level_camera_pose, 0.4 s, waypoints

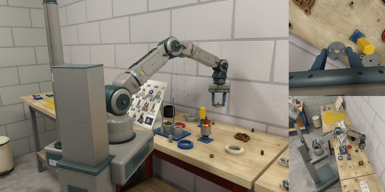R 418 357 1281, 0 100 0, -99 0 12, 47. Base. Camera 500, -1 22 97, 100 3 0
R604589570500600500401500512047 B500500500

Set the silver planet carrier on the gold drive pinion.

R574568565500600500401500514037
